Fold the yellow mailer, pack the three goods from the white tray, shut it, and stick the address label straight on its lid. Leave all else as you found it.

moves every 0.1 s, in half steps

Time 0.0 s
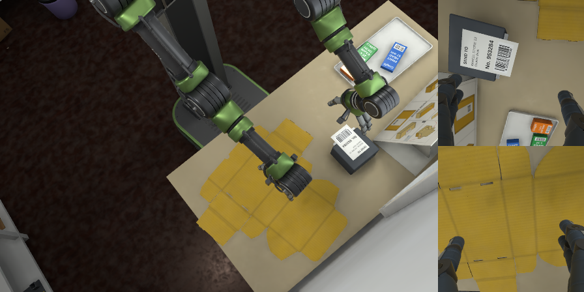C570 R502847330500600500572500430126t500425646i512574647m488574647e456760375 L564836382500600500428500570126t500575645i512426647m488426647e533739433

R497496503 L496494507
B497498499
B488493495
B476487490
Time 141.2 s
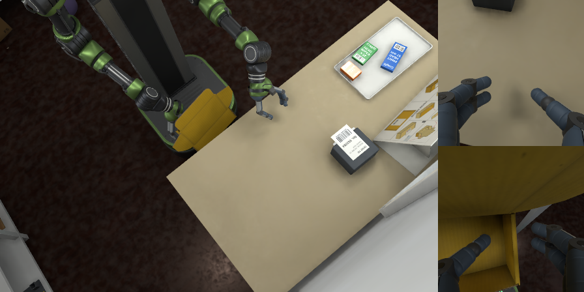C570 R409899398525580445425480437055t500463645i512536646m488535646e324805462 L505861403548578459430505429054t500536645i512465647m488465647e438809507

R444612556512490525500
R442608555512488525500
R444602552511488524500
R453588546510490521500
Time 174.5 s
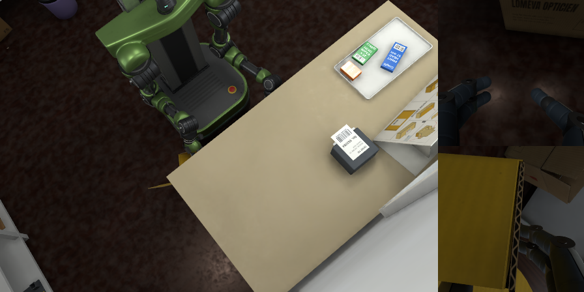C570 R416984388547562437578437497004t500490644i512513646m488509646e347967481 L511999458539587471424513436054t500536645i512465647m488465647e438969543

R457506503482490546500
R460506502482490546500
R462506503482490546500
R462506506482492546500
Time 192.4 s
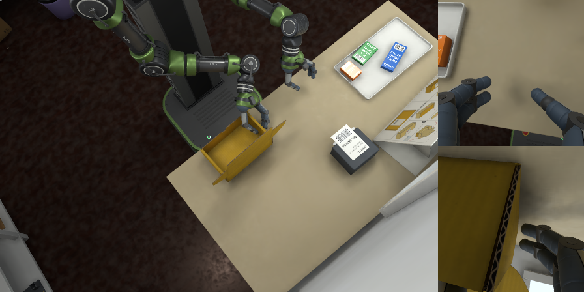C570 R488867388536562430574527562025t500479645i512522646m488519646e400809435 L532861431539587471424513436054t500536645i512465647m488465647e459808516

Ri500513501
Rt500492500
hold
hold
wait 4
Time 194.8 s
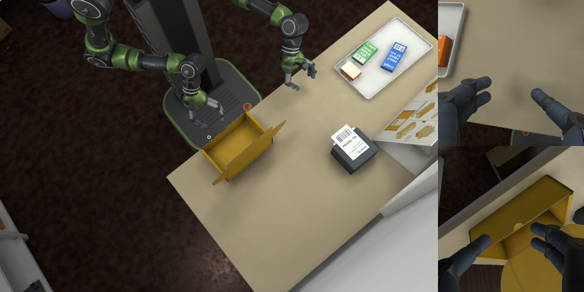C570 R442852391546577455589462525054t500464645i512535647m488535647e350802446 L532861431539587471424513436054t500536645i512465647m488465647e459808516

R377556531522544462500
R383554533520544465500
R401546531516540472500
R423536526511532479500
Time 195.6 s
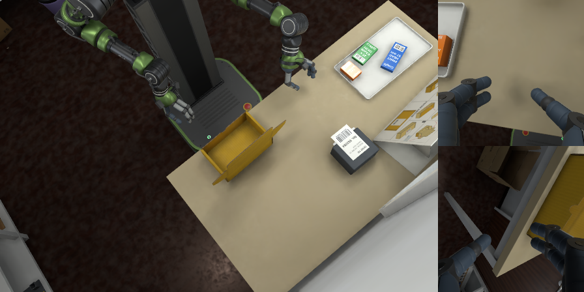C570 R415865399549571449577437486054t500464645i512535647m488535647e333786469 L532860431539587471424513436054t500536645i512465647m488465647e459808516

hold
hold
R502498501 L525498509508520488500t500504500i500496500m500496500
L550498518517540478500t500513500i500487500m500487500
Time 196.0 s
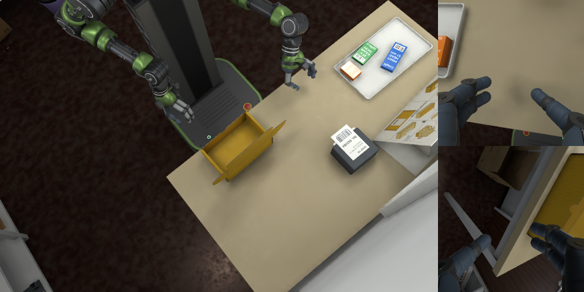C570 R415865399549571449577437486054t500464645i512535647m488535647e333786469 L533860431540587471423515439056t500537645i512464647m488465647e459808515

L575496525525558469500t500520500i500479500m500479500
L585496527529566467500t500523500i500474500m500477500
L592496527529570467500t500527500i500473499m500475500
L592494527530572469500t500518500i500483500m500479499
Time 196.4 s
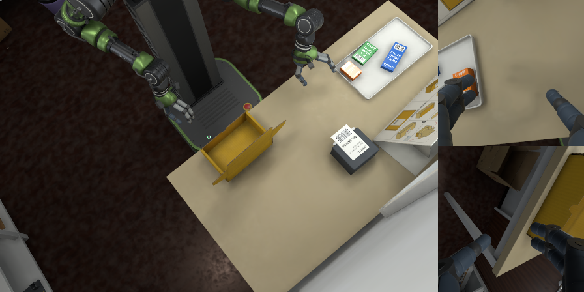C570 R415865399549571449577437486054t500464645i512535647m488535647e333786469 L547860436545583467411539477107t500563646i512437647m488439647e467809507

L594494528531572470500t500510500i500490499
L594492528535574473500t500505499i500495499
L595492526535574475500
L597490528536574478500i500498500
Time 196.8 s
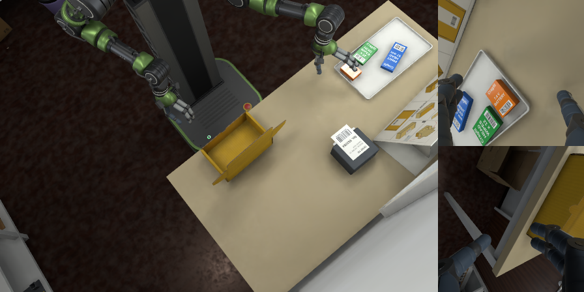C570 R416865399549571449577437487054t500464645i512535647m488535647e333786469 L562859440544582463418553520126t500574646i512427646m488426646e480809499

R500500500 L597488528534576481500t500501500
L594488528536576485500
L595488526538576486500
L593488525539576488500
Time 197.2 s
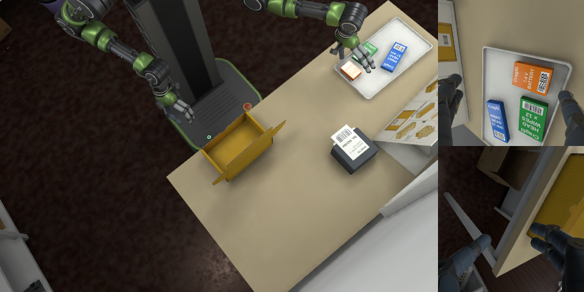C570 R416865399549571449577437487054t500464645i512535647m488535647e333786469 L582857446534586463450550570126t500575645i512426646m488426646e495807492

L594490524538576489500
L592490524539576492500
L592490524538576494500
L590488523539576495500
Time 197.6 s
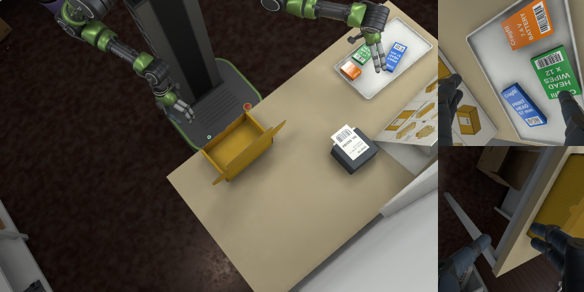C570 R416865399549571449577437486054t500464645i512535647m488535647e333786469 L599856450522593470493532594126t500575645i512426647m488426646e510801486

L588488522539574495500
L584488522539574495500
L574490518537566495500
L561490516531556496500
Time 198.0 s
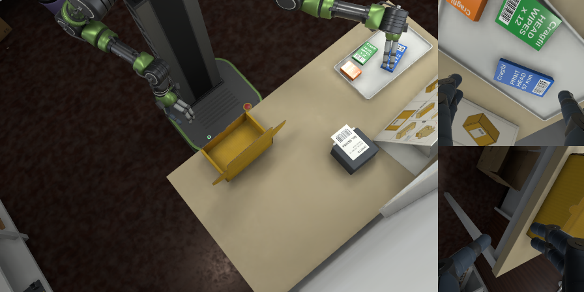C570 R416865399549571449577437486054t500464645i512535647m488535647e333786469 L615854455514598486537508592126t500575645i512426647m488426646e522793481

L538492511519536496500
L516496505
hold
hold
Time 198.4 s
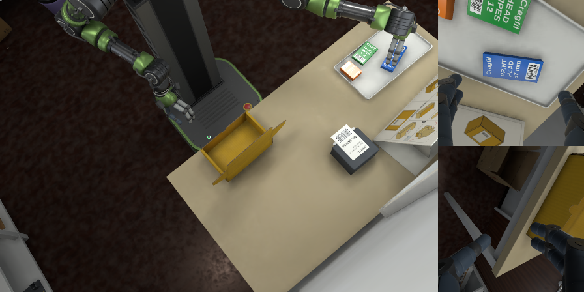C570 R416865399549571449577437486054t500464645i512535647m488535647e333786469 L620853456513599492552500586126t500575645i512426647m488426646e525791480

hold
hold
L499524502500502500500
L501548503500506500500
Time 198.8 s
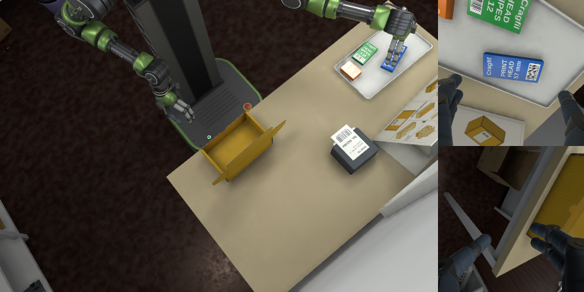C570 R416865399549571449577437487054t500464645i512535647m488535647e333786469 L620854456514599492551500586126t500575645i512426647m488426646e525791480

L501564503500506500500
L501562503500506500500
L501552503
L499542502
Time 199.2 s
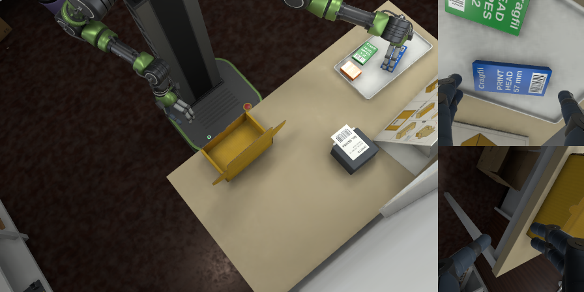C570 R416865399549571449577437486054t500464645i512535647m488535647e333786469 L621866456513599492555500584126t500575645i512426647m488426646e527789479

L499534502
L497530501
L498518499
L497508501
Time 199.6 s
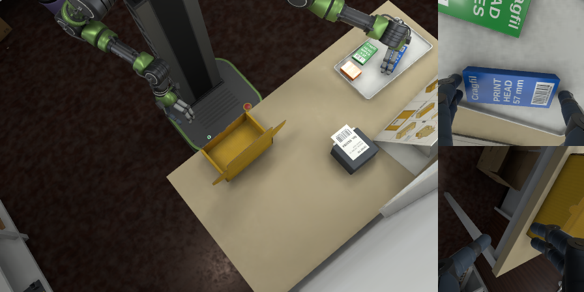C570 R416865399549571449577437486054t500464645i512535647m488535647e333786469 L621872456513599492555500584126t500575645i512426647m488426646e529788479

hold
hold
hold
Lt500492500i500509500m500510500
Lt500488500i500512500m500513500
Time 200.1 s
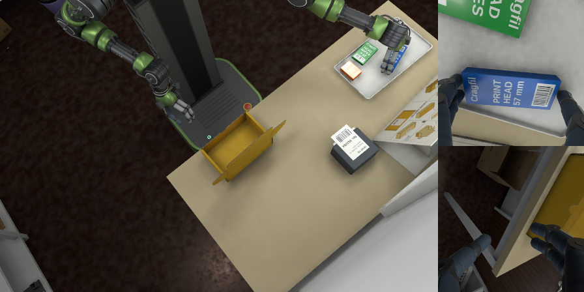C570 R416865399549571449577437486054t500464645i512535647m488535647e333786469 L621872456513599492555500584124t500571646i512431647m488431647e529788479

Lt500488500i500511500m500513500
Lt500496500i500507500m500499500
Lt500496502i500501501m500504502
Lt500492503i500505502m500508502
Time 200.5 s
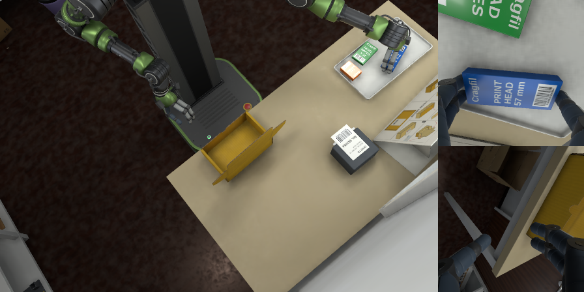C570 R416865399549571449577437486054t500464645i512535647m488535647e333786469 L621872456513599492555500584117t500568645i512434646m488434646e529788479

Lt500488504i500508503m500512503
Lm500511502
Lt500488502i500510502m500512502
hold
hold
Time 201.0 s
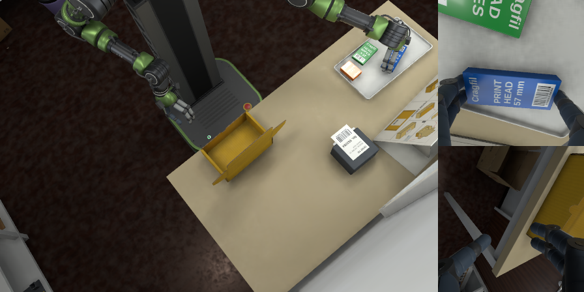C570 R416865399549571449577437486054t500464645i512535647m488535647e333786469 L621872456513599492555500584114t500566646i512435647m488435647e529788479

hold
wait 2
L497472501
L497446501
L494424498
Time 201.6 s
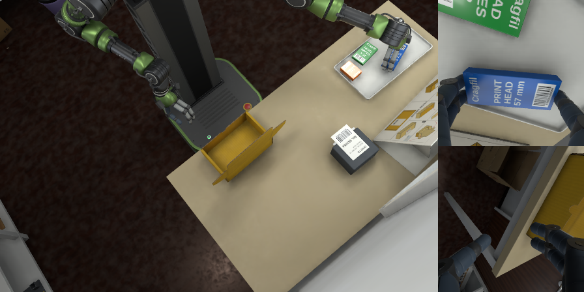C570 R416865399549571449577437486054t500464645i512535647m488535647e333786469 L621868456513599492555500584114t500566646i512435647m488435647e527789479

L486422493
L466440482
L444466468
L415484451500502500500
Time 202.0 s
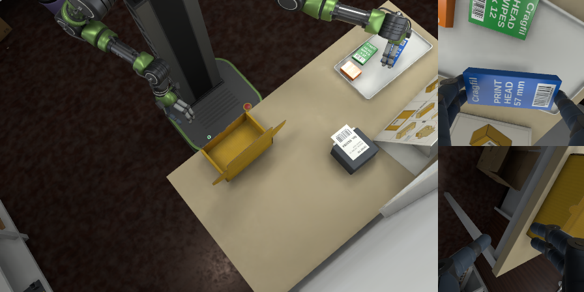C570 R416865399549571449577437487054t500464645i512535647m488535647e333786469 L616857453513599492555500584114t500566646i512435647m488435647e521794480

L393492437497504501500
L376494430497504501500
L370494429496504499500
L369492431496506499500
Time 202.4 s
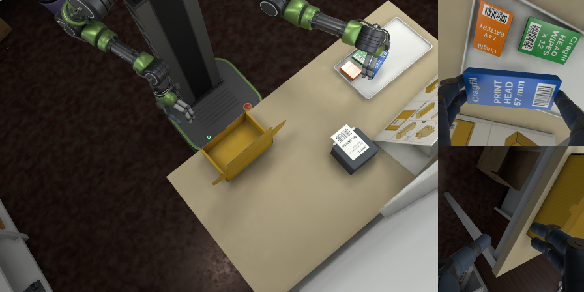C570 R416865399549571449577437486054t500464645i512535647m488535647e333786469 L595856441513599490557501582114t500566646i512435647m488435647e506801481

L369492431493506500500
L369490431493508500500
L369490431493508500500
L367490432493510500500
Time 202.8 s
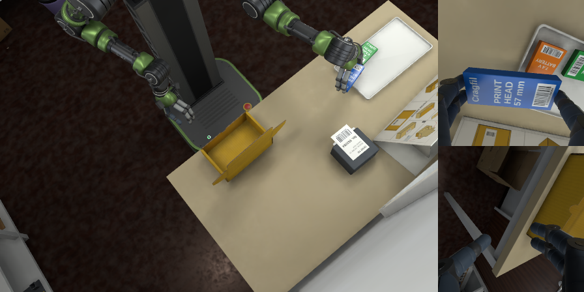C570 R416865399549571449577437486054t500464645i512535647m488535647e333786469 L571855428514598486560503580114t500566646i512435647m488435647e492806484

L366490434491510499500
L366490434490510501500
L368488435488510500500
L368488435488512500500
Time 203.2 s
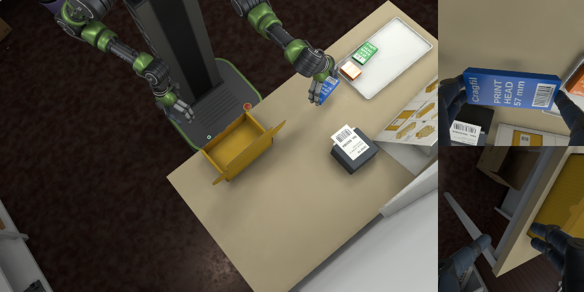C570 R416865399549571449577437486054t500464645i512535647m488535647e333786469 L550853417514597480565506576114t500566646i512435647m488435647e483808487

L367488437488512500500
L368488435487514501500
L368488435487514501500
L369486433486512500500
